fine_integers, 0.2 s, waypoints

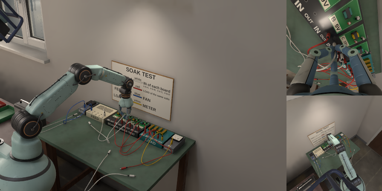R 606 -134 100, 1 -1 -100, 50 -87 1, 1, tips 0 -7 146, 10 6 148, -7 4 146. Base. Camera -757 -1201 1131, 74 51 -45, 58 -81 3
60615,-13362,10023,30263,8089,130,105,0,-661,14642,959,560,14850,-696,365,14604,0,0,0

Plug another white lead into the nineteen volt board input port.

60457,-13331,9874,30261,8090,128,0,0,-195,14411,79,16,14383,224,214,14183,-1,3,0
